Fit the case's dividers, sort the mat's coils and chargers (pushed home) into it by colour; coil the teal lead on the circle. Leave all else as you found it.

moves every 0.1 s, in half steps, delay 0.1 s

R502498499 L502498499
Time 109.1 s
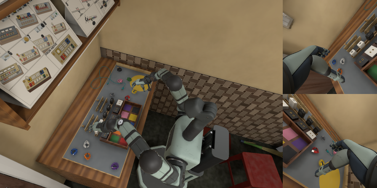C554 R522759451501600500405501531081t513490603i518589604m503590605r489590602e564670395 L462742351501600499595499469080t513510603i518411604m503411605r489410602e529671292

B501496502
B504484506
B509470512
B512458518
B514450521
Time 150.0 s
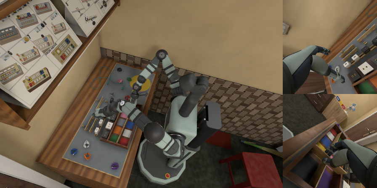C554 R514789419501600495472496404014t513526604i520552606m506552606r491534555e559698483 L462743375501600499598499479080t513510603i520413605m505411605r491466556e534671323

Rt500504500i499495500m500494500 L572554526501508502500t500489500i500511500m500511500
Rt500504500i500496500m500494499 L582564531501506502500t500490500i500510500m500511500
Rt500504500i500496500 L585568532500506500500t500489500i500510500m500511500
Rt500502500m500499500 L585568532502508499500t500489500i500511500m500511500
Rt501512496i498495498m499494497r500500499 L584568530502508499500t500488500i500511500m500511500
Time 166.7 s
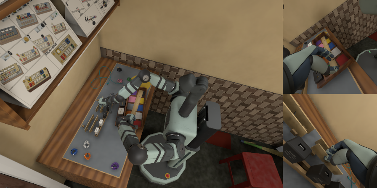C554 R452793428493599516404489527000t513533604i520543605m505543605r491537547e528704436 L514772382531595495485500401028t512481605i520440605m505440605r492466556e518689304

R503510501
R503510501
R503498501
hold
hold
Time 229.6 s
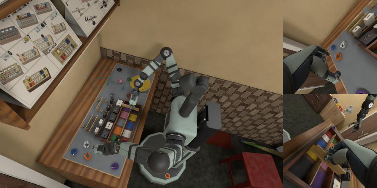C554 R514780420497600493472492404000t512534604i520543606m504544605r492536548e565690481 L465767328501600500598499479042t513498599i513423600m505463562r492466555e538676293

hold
R502500499i494481491m499486492r500501499
hold
hold
hold
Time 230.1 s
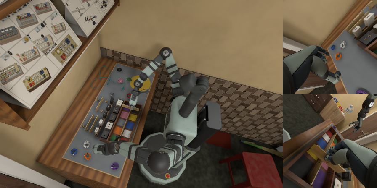C554 R514781420497600493472492404000t512534604i520542605m506544605r492536547e564691481 L465767328501600500598499479042t513498599i513423600m505463562r492466555e539676293

R504504494497502503500
R507510491494504507500
R506510493
R504508499
R504508499
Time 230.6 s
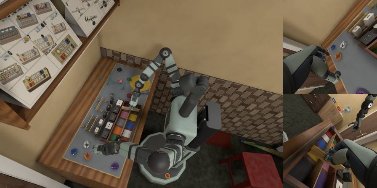C554 R515782418494599490470489405000t511534604i520541605m507544605r492537547e564692482 L465767328501600500598499479042t513498599i513423600m505463562r492466555e538676293

R504508499t507533481i494484492m497485491
R506506498
R508502499
R506502500
R504502499499500496500
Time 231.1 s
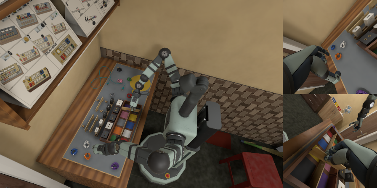C554 R515784418494599490470489405000t511534604i520541605m505544605r492537547e563693482 L465767328501600500598499479042t513498599i513423600m505463562r492466555e538676293

R502504499498500494500
R500506500498500494500
R498506501498500494500
R498506501498500494500
Rt509533481
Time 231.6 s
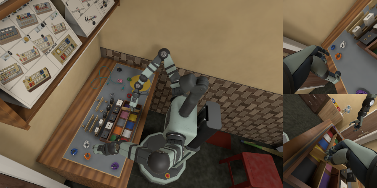C554 R515786418498599489470488405000t511534604i520541605m505544605r492537547e562694482 L465767328501600500598499479042t513498599i513423600m505463562r492466555e538676293

hold
R502500499
hold
hold
hold
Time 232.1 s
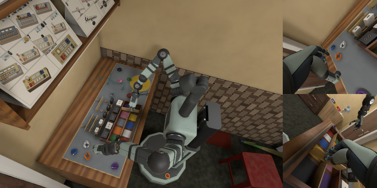C554 R515786418499599488469488406000t512533604i521541605m505544605r492537547e561695482 L465767328501600500598499479042t513498599i513423600m505463562r492466555e539676293

R503488501
R503476501
R504474499
R502478499
R500484500
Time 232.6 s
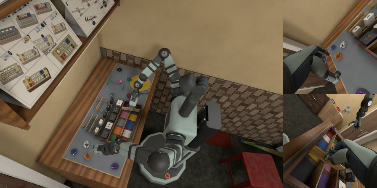C554 R515783418499599488469488406000t512533604i521541605m505544605r492537547e563693482 L465767328501600500598499479042t513498599i513423600m505463562r492466555e539676293

R500490500
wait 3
Rt509534480m498484490
hold
hold
R503500501502510506500
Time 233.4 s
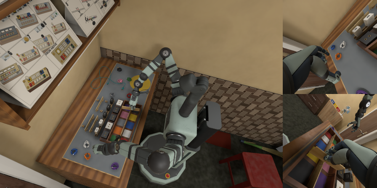C554 R515781418499599488469488406000t512533604i521541605m506544605r492537547e564692482 L465767328501600500598499479042t513498599i513423600m505463562r492466555e538676293

R504502500502520510500
R504502500501520508500
R504500500500516506500
R503500501500510504500
R503500501501506504500
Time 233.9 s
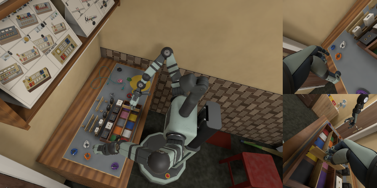C554 R515781418492599490457487410000t512533604i521541605m506544605r492537547e567692484 L465766328501600500598499479042t513498599i513423600m505463562r492466555e539676293

R502500499
hold
hold
hold
R500502500
R499504498
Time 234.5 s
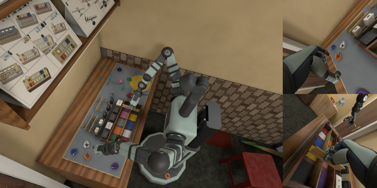C554 R515781418490599490455487412000t512533604i521541605m506544605r492537547e568692484 L465767328501600500598499479042t513498599i513423600m505463562r492466555e538676293

R499506498
R502508499t510534480
R502508499
R504506499
R506504498
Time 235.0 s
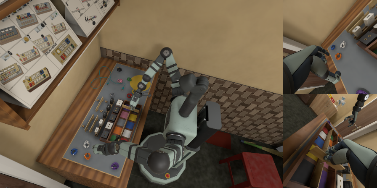C554 R514783418490599491455487411000t513533604i521541605m506544605r492537547e566693484 L465767328501600500598499479042t513498599i513423600m505463562r492466555e538676293

R508504499
R506504500
R504504499499500496500
R504506499498500494500
R502506499498500494500
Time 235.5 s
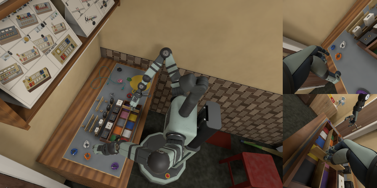C554 R515784418491599490455487412000t513533604i521541605m506544605r492537547e565694484 L465767328501600500598499479042t513498599i513423600m505463562r492466555e538676293

R502506499498500494500
R498506501499500496500
R500504500
R502500499499500498500
hold
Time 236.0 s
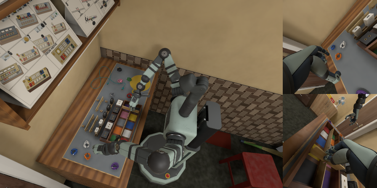C554 R514786418495599489455488412000t513533604i521541605m506544605r492537547e564695483 L465767328501600500598499479042t513498599i513423600m505463562r492466555e539676293

hold
hold
hold
R502508499
R502518499
R502526499
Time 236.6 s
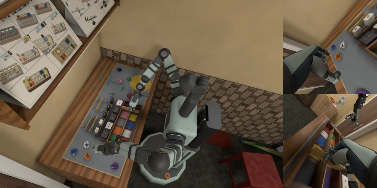C554 R514787418495599489455488412000t513533604i521541605m506544605r492537547e563695483 L465767328501600500598499479042t513498599i513423600m505463562r492466555e538676293

R502528499
R502524499
R502526499t505533481
R499524498
R502510499
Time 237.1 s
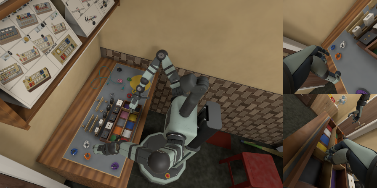C554 R514794418496599489455488412000t512533604i521541605m506544605r492537547e559699483 L465767328501600500598499479042t513498599i513423600m505463562r492466555e538676293

hold
R502502499
hold
hold
R502500499
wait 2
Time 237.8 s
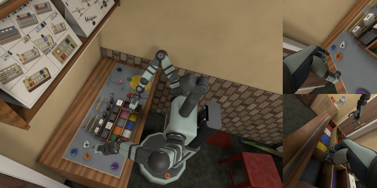C554 R514794418495599489454488412000t511534604i521541605m506544605r492537547e559699483 L465767328501600500598499479042t513498599i513423600m505463562r492466555e538676293

hold
Rt504521491i496490496m498490495
Rt501504499i499498499m500498499
Rt500499500i501500500m501500500
R500500500i501501501m501501500
Rt500500499
Ri500502500m500501499
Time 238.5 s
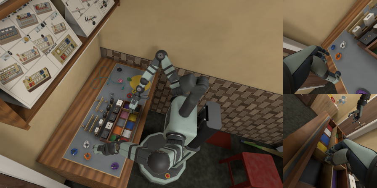C554 R514794418495599489455488412001t511530605i521542606m506545606r492537547e559699483 L465767328501600500598499479042t513498599i513423600m505463562r492466555e538676293

Rt500497499i500505500m500504499
Rt501493500i500511500m500509499r500498503
Rt502493500i500511500r500499504
Rt501496501i499506500m499504501r500499504
Rt501500500r500499505
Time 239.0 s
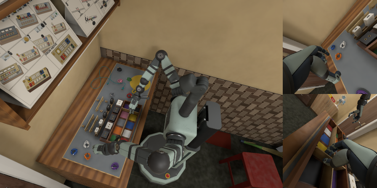C554 R514794418495599489455488412016t512524604i521553605m506554604r492535550e559699483 L465767328501600500598499479042t513498599i513423600m505463562r492466555e538676293

Rr500499504
Rr500499504
Rt500501500
R502490499
R503466501
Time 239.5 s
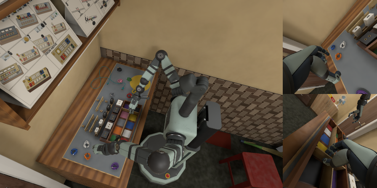C554 R514794418495599489454488412015t513525604i520553605m505553605r492534555e559699483 L465767328501600500598499479042t513498599i513423600m505463562r492466555e538676293

R500442500500502500500
R492426501500506500500
R472428504502516499500
R437452509501534497500
R408476511500548496500
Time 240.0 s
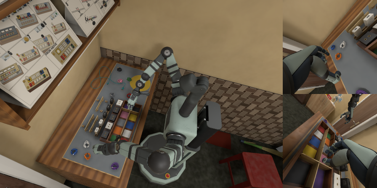C554 R509778419495599490446489417015t513526604i520553605m505553605r492534555e566690482 L465766328501600500598499479042t513498599i513423600m505463562r492466555e539676293

R397490511502556495500
R396496514502558495500
R396498514500560496500
R398498513503560497500
R398498513503560497500e436510432
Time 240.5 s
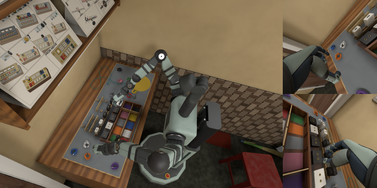C554 R480776423496600494410494456015t513526604i520553605m505553605r492534555e554687469 L465767328501600500598499479042t513498599i513423600m505463562r492466555e538676293

R396500514502560495500e435520430
R395500516502560495500
R399504515503558497500
R409514513503552497500
R427526510503542497500
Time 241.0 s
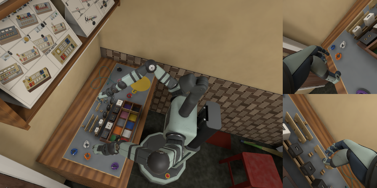C554 R452776427499600499401499510015t513526604i520553605m505553605r492534555e537693448 L465767327501600500598499479042t513498599i513423600m505463562r492466555e538676293

R456540508502526499500
R481544505500512500500
R493534505
R501522504
R503512503
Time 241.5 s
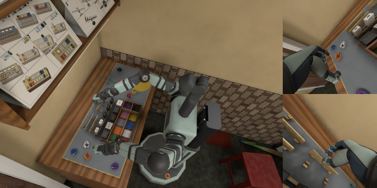C554 R442786428500600499404501527015t513526604i520553605m505553605r492534555e528705438 L465767327501600500598499479042t513498599i513423600m505463562r492466555e539676293

R503506501
hold
hold
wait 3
R505510509500502500500
R508524514
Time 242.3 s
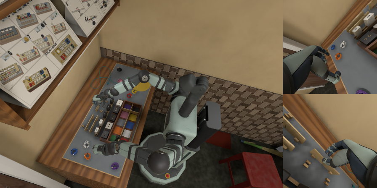C554 R442787428500600500404500527015t513526604i520553605m505553605r492534555e527707438 L465767327501600500598499479042t513498599i513423600m505463562r492466555e539676293

R506534511
R504532505
R503518501
R502504499
hold
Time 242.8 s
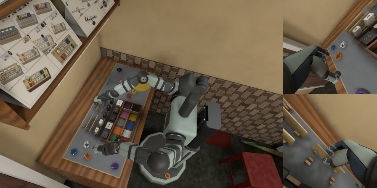C554 R443795430500600500404501528015t513526604i520553605m505553605r492534555e526710439 L465767327501600500598499479042t513498599i513423600m505463562r492466555e539676293

hold
Rt500501500i500498500m500498500
Rt500505500i500495500m500494500
Ri500494500
Rt500505500i500494500m500494500
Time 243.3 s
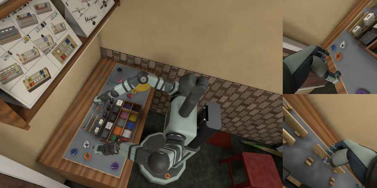C554 R443795430500600500404500528010t513528604i520550606m505550606r492534555e526711438 L465767327501600500598499479042t513498599i513423600m505463562r492466555e539676293

Rt500504500i500494500m500494500
Rt500504500i500494500m500494500
Rt500505500
Rt501512496i498494497m500495497r500500499
Rt503524488i497489494m499489492r500500498
